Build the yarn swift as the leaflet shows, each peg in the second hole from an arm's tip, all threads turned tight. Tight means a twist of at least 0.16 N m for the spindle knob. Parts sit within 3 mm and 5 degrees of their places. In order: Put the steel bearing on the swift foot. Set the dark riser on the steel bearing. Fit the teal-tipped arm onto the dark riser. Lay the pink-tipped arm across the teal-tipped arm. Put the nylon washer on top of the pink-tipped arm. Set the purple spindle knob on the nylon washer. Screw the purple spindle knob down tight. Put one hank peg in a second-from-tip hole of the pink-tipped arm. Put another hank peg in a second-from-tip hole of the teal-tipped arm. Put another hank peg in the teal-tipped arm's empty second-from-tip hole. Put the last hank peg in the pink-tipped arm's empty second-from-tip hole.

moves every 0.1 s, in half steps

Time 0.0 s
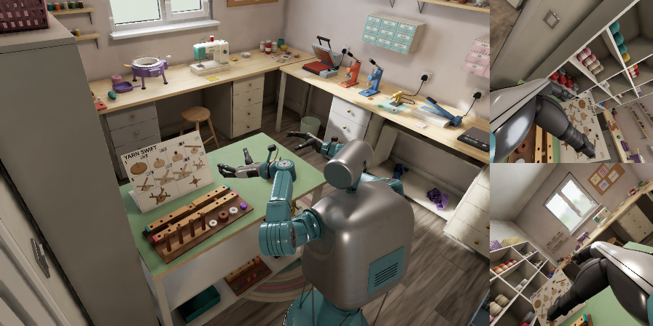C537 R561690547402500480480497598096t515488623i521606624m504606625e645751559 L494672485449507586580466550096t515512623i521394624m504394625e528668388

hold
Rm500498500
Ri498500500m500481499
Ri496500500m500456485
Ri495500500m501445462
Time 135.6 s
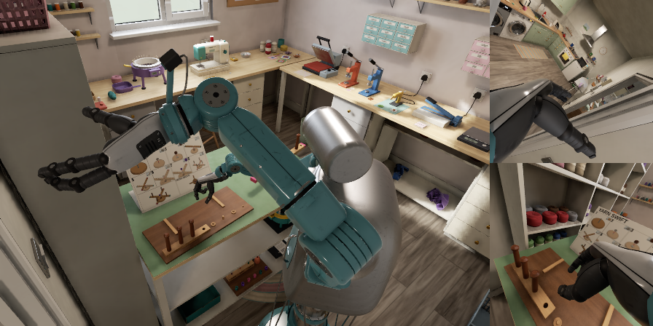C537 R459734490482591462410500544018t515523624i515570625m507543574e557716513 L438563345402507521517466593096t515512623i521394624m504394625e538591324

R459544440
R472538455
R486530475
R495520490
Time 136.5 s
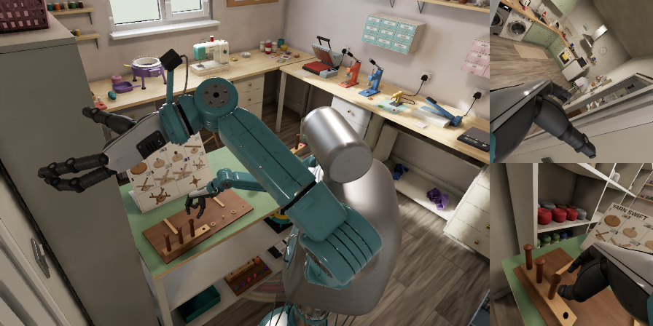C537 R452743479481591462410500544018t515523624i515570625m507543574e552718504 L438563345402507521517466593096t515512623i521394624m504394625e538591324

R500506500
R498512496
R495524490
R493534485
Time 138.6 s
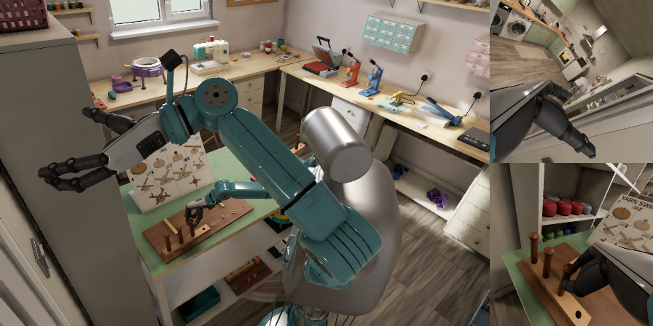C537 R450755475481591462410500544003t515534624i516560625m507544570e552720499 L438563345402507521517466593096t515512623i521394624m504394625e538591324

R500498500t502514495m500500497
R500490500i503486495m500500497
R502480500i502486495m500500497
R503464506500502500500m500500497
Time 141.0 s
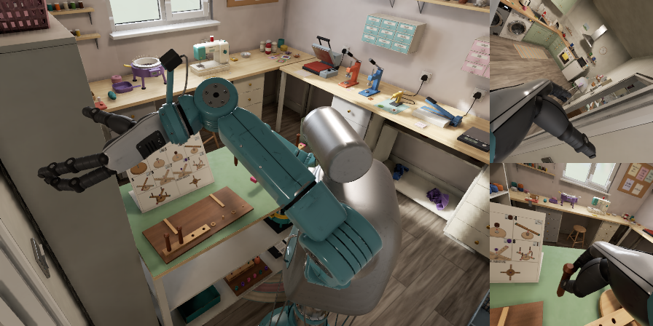C537 R497719566458591494486500599003t515534624i516560625m507545564e584711528 L438563345402507521517466593096t515512623i521394624m504394625e539591324

R550490593502526500500e517484517
R548490594502526500500e513484515
R548492594502524500500
R550496595500520498500
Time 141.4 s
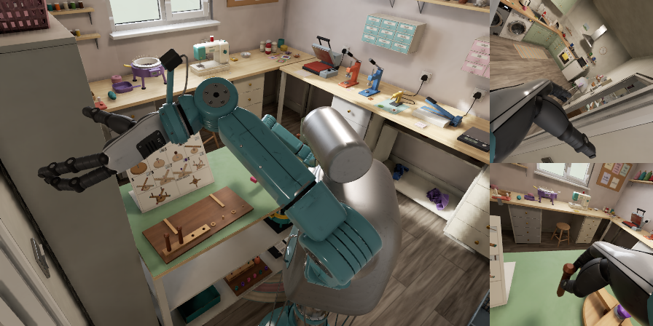C537 R508717587458591501504500600003t515534624i516560625m507545564e587707532 L438563345402507521517466593096t515512623i521394624m504394625e539591324

R550498595500516498500
R550500595502512500500
R550504595
R548510594
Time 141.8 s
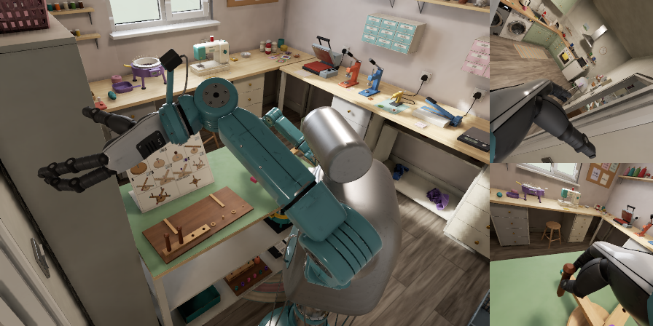C537 R519718608458591504510500599003t515534624i516560625m507545564e589702536 L438563345402507521517466593096t515512623i521394624m504394625e539591324

R546514592e506468523
R541520580
R533526563
R521526540
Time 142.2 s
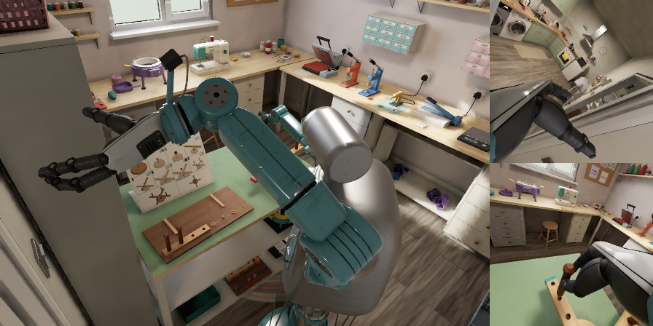C537 R528722624458591504510500599003t515534624i516560625m507545564e589696540 L439563345402507521517466593096t515512623i521394624m504394625e538591324

R510522521
R505514508
R502506502
hold
hold
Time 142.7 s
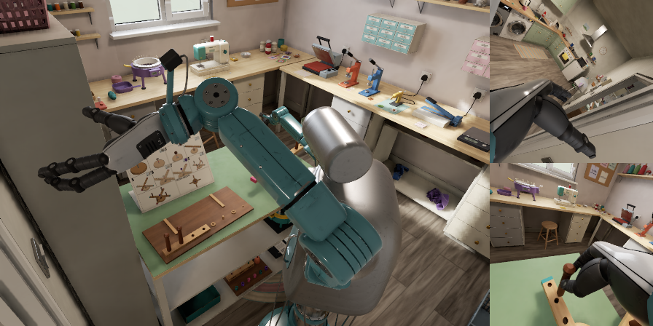C537 R529725626458591505510500599003t515534624i516560625m507545564e588696540 L438563345402507521517466593096t515512623i521394624m504394625e538591324

hold
R498510498502500500500
R500520496
R501534494504500502500
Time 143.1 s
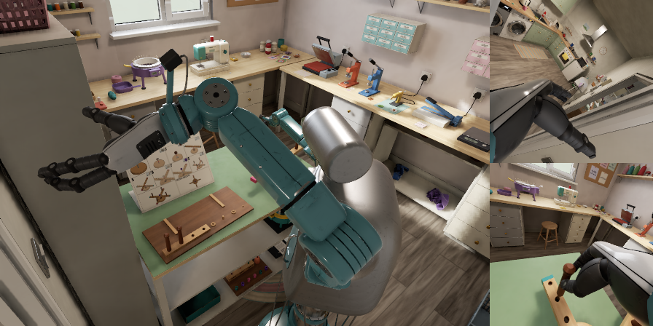C537 R529728625458591506510499599003t515534624i516560625m507545564e588697539 L438563345402507521517466593096t515512623i521394624m504394625e538591324

R501542494506500502500
R500540496
R500530500
R500524500
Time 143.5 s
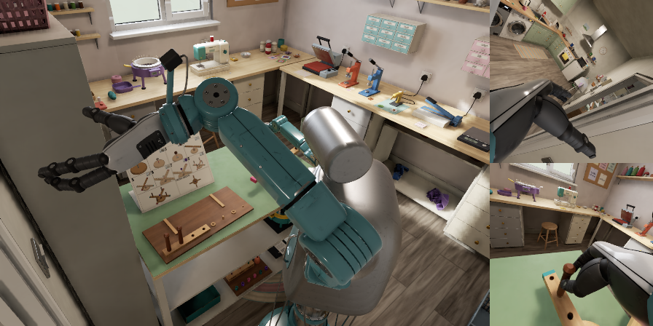C537 R529736625457590508510497599003t515534624i516560625m507545564e589701537 L438563345402507521517466593096t515512623i521394624m504394625e538591324

R500518500
R500510500
hold
hold
Rt502511497i502490497m500500499
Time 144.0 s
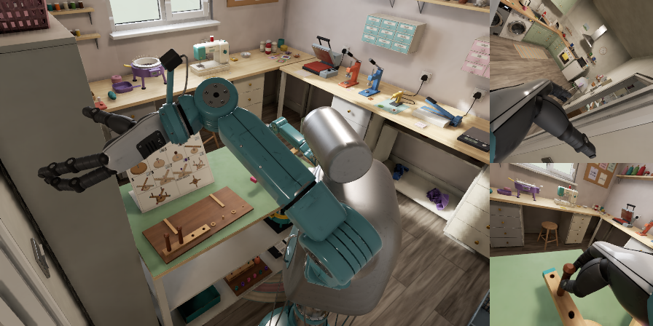C537 R529738625457590508510496599003t515534624i516560625m507545564e588702536 L438563345402507521517466593096t515512623i521394624m504394625e538591324

Rt500504499i500496499
Rt500499500i500501500m500500501
Rt500499500i500501500m500500501
Rt500498500i500502500
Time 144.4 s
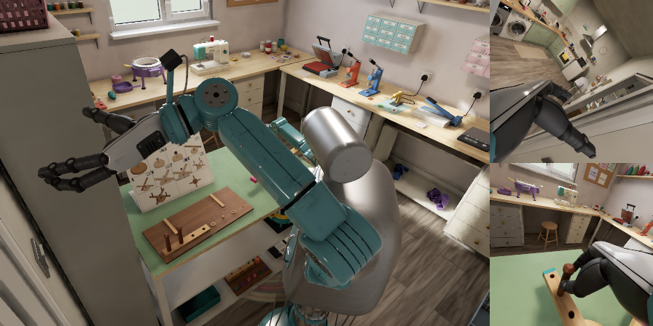C537 R529738625457590508510497599006t515533624i515562625m507545564e588702536 L438563345402507521517466593096t515512623i521394624m504394625e538591324

Rt500498500i500502500
Rt500498500
Rt500497500m500500502
R502500500t500497500i500502500m500498504
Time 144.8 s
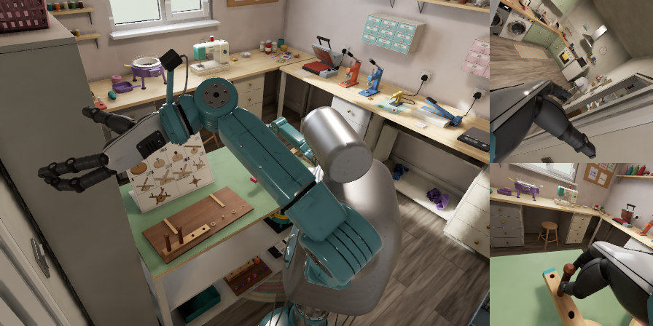C537 R529737625457590508510497599009t515530624i515564625m507545564e588702536 L438563345402507521517466593096t515512623i521394624m504394625e538591324

R508494499t500493500i500506500m500499503
R516486497m500498505
R529476494
R535468489m499500506
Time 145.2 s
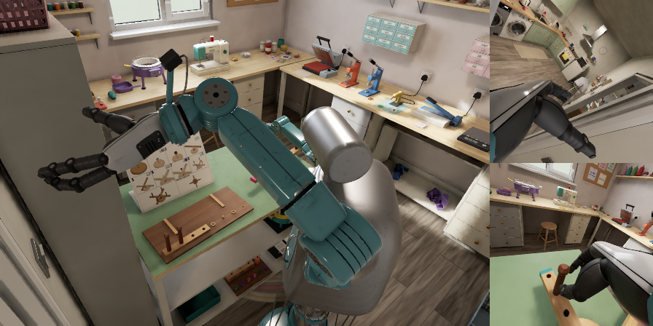C537 R532735624457590508510496599017t515524624i515569625m507542570e592702536 L438563345402507521517466593096t515512623i521394624m504394625e538591324

R528464472500498500500
R514466451500494500500m500500502
R494472429498488500500m500501501
R477478414498484500500e532516477
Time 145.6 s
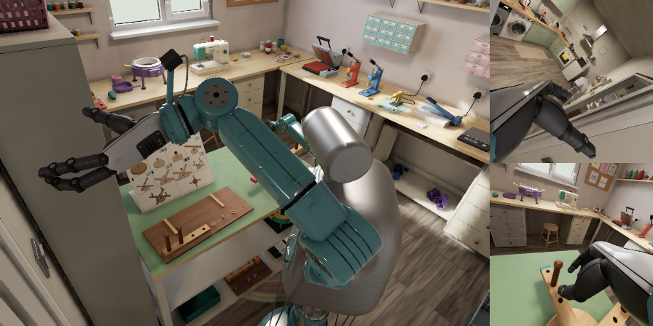C537 R535727614457590506506496600018t515523624i516570625m506543573e600705532 L439563345402507521517466593096t515512623i521394624m504394625e538591324

R466482407498480498500
R458486406498478498500
R452492406498476500500
R448494407498476500500
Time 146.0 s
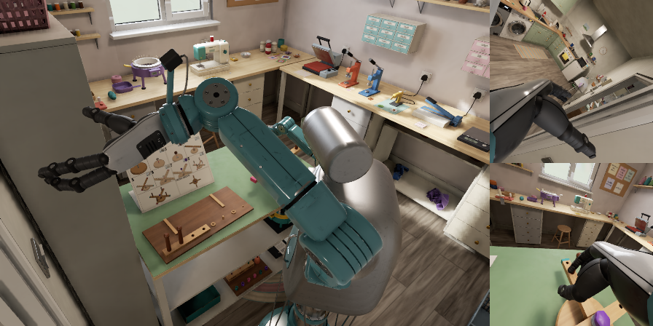C537 R527724594457590499491496600019t515523624i516570625m506543574e604708527 L438563345402507521517466593096t515512623i521394624m504394625e539591324

R445496409498474500500
R443496411498474500500
R443498413498472500500e492502501
R441498413498472500500
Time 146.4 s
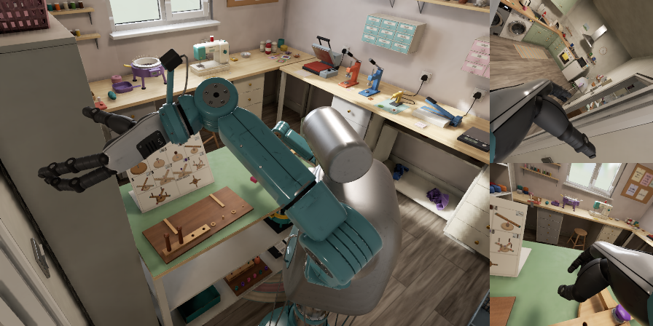C537 R515723574459591491472497596019t515523624i516570625m506543574e603710526 L438563345402507521517466593096t515512623i521394624m504394625e539591324

R441500415498472500500
R439502415498470500500
R439502415498470500500
R439502417498470500500
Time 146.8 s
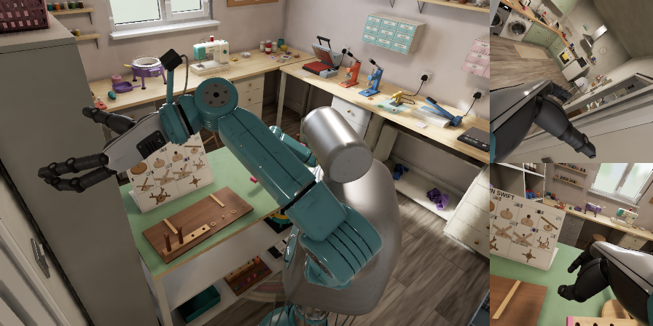C537 R502723555462591482452498588019t515523624i516570625m506543574e597711526 L438563345402507521517466593096t515512623i521394624m504394625e538591324

R439504417498472500500
R437504416498472500500
R437506416498470500500
R437506416500470500500
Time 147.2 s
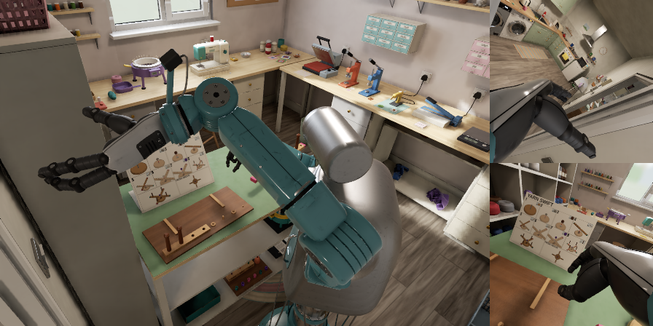C537 R489724536468591473434499575019t515523624i516570625m506543574e587712527 L438563345402507521517466593096t515512623i521394624m504394625e538591324

R437508418500472502500
R437508418498474502500
R437510416498474500500
R437510416498474500500
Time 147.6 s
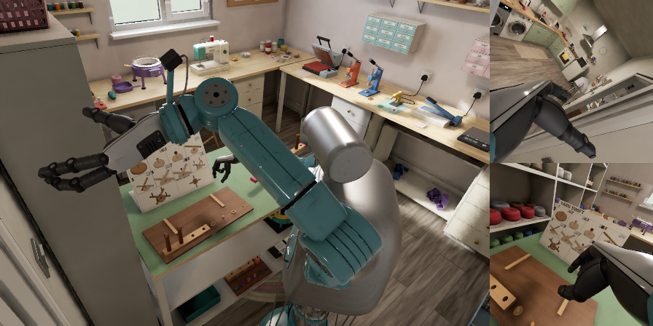C537 R475726518474591467420499560019t515523624i516570625m506543574e573714524 L438563345402507521517466593096t515512623i521394624m504394625e538591324

R437512418498476500500
R437514418500478500500
R437516418500480500500
R437516418500480500500
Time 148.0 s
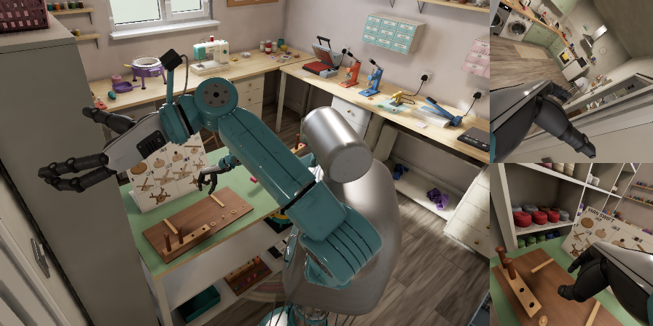C537 R461729500481591463411500546019t515523624i516570625m506543574e559715517 L438563345402507521517466593096t515512623i521394624m504394625e538591324

R439520417500482502500
R441522417498486502500
R443528419
R446532423500498500500
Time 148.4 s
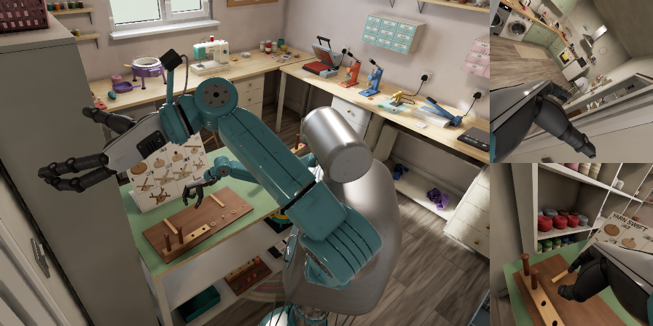C537 R448734482485591460407501536019t515523624i516570625m506543574e546714506 L438563345402507521517466593096t515512623i521394624m504394625e538591324

R455536434
R466536449e476494472
R483532468e489494493
R493522485e496496502
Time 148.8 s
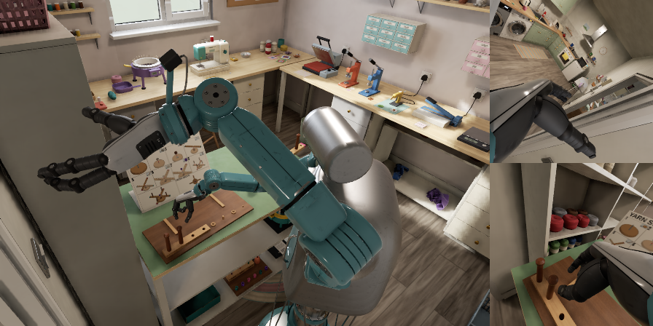C537 R440742470485591461407500536019t515523624i516570625m506543574e540713499 L438563345402507521517466593096t515512623i521394624m504394625e538591324

R498512496
hold
hold
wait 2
R498506498
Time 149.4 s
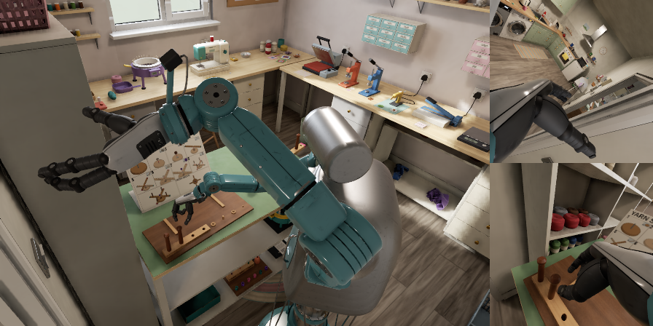C537 R440743470485591461407500536019t515523624i516570625m506543574e540713499 L438563345402507521517466593096t515512623i521394624m504394625e538591324

R499514494e498496506
R497526488e497494508
R495534488
R495538484
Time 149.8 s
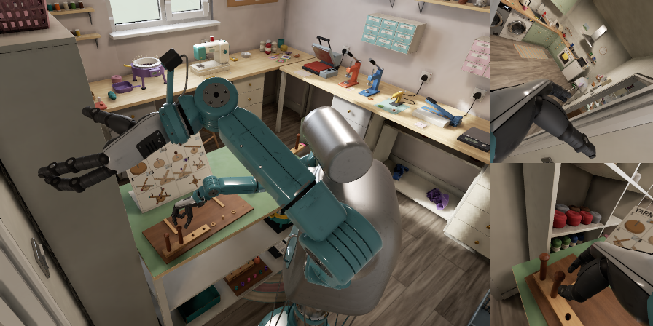C537 R439748468485591461407500536019t515523624i516570625m506543574e539712499 L438563345402507521517466593096t515512623i521394624m504394625e539591324

R495536484t500503500i500498500
R495528488t500505500i500496500
R497518492i500496500
Rt500504500i500495500
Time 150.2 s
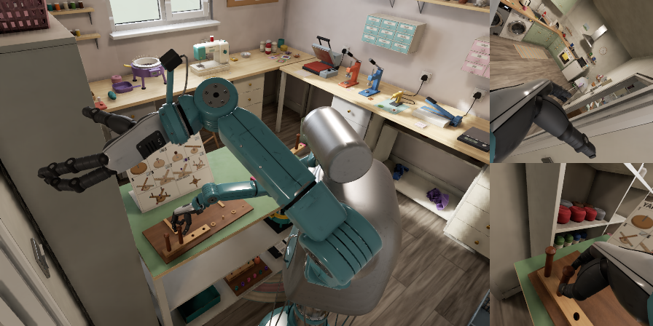C537 R439755465485591460407500536013t515527624i516567625m506543574e539713496 L438563345402507521517466593096t515512623i521394624m504394625e538591324

Rt500504500i500495500
Rt500504500i500495500
Rt500504500i500495500
Rt500504500i500495500
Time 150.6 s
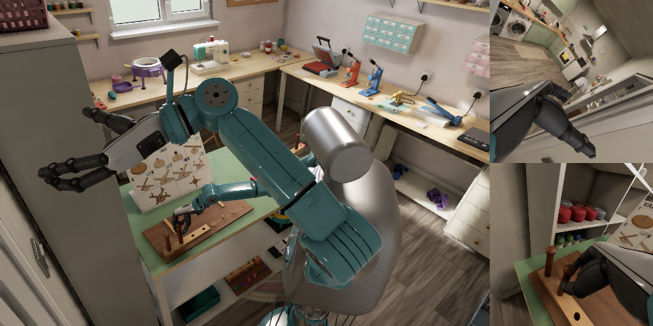C537 R439755465485591460407500536007t515531624i516562626m506544574e539713496 L438563345402507521517466593096t515512623i521394624m504394625e538591324

Rt499500500i500499500
Rt500505498i501494498m500500499
Rt501512496i502488496m500500497
Rt502516495i503485495
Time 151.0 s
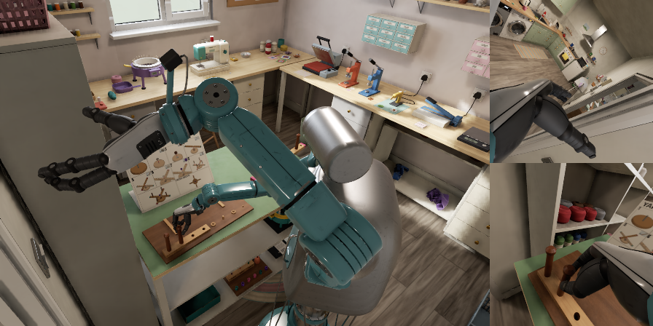C537 R439755465485591461407500536004t515532624i516560625m506544573e539713496 L438563345402507521517466593096t515512623i521394624m504394625e539591324

R500490500i502486495m500500497
R502478500t502515495i502485494m500500497
R505460506500502500500m500500497
R513448513500506500500i502486495m500500497
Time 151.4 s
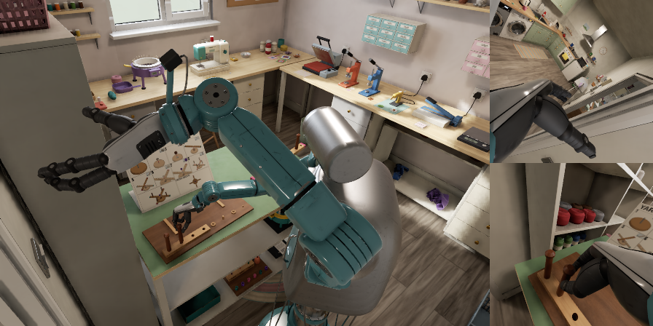C537 R439752465485591461407500536003t515533624i516559625m506544570e539713497 L438563345402507521517466593096t515512623i521394624m504394625e539591324

R530442531500512500500
R548444548500518500500m500500497
R559450563500524500500
R564456572500526500500m500500497e550508548
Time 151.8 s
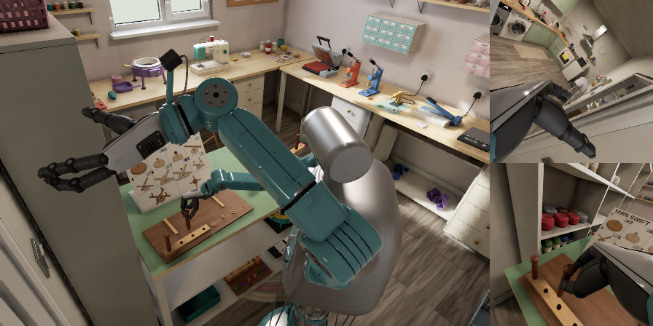C537 R448738475479591463413500549003t515533624i516559625m506544566e547715505 L438563345402507521517466593096t515512623i521394624m504394625e539591324

R564462576500528498500
R564466578500530498500
R566470580500532500500m500501498
R568472580500534500500
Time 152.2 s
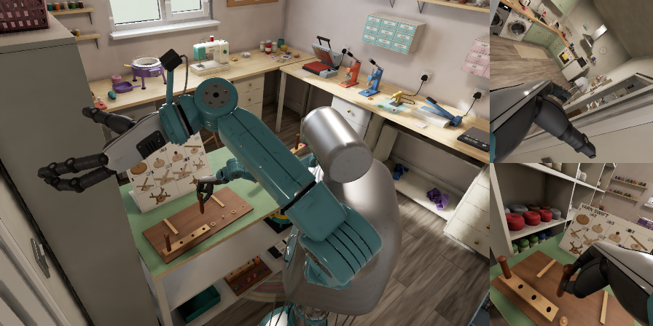C537 R462730492471590469426499567003t515533624i516559625m506544564e558716514 L438563345402507521517466593096t515512623i521394624m504394625e539591324

R568474580500534498500
R568476580500536498500e549494532
R568480580500536498500
R568480580500536498500
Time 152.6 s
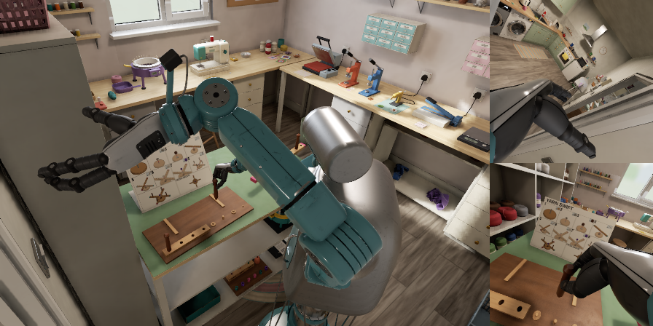C537 R476725510464590477446500584004t515533624i516559625m507545563e569716520 L438563345402507521517466593096t515512623i521394624m504394625e539591324

R570482578500538498500
R572482576500538500500
R574484576500536500500
R576486575500536498500e553488518
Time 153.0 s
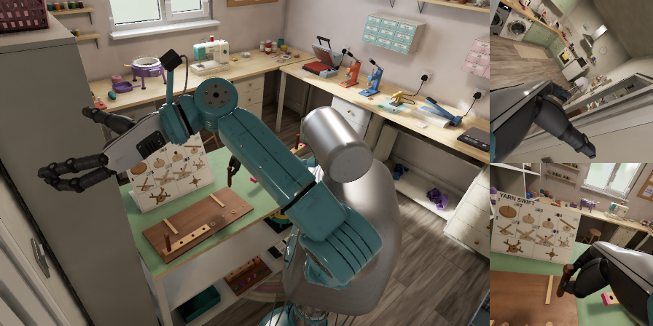C537 R492720526459590487470500595004t515533624i516559625m507545563e581715524 L438563345402507521517466593096t515512623i521394624m504394625e539591324

R576488573500536498500e551488516
R578488571500536498500e551490508
R581490569500534498500e554492503
R583490567500534498500e556492499
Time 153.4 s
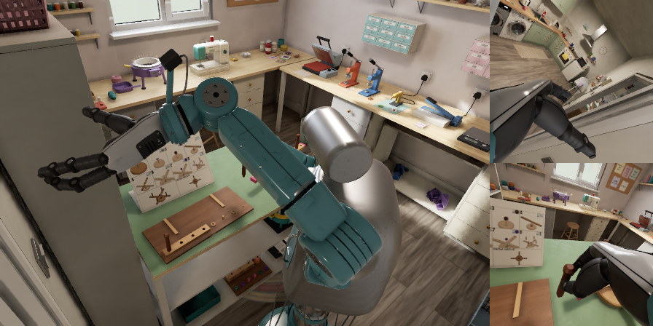C537 R509718542457590498496500600004t515533624i516559625m507545563e593712526 L438563345402507521517466593096t515512623i521394624m504394625e539591324

R587492564500532498500e557494493
R587492562500530500500e559498487
R589496558500528500500
R594498554500524498500
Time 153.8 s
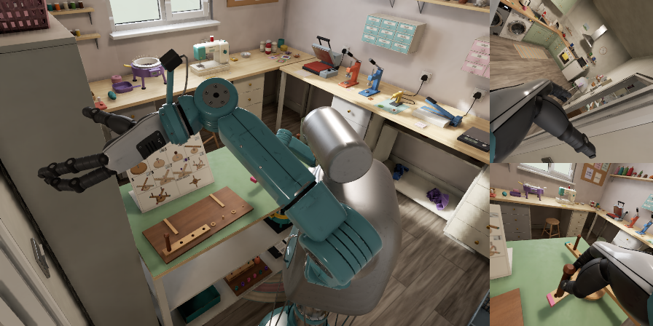C537 R527716555458590507518501598004t515533624i516559625m507545563e605712523 L438563345402507521517466593096t515512623i521394624m504394625e538591324

R596498550500518498500
R599500544502514498500
R601502539
R601504535e569494442
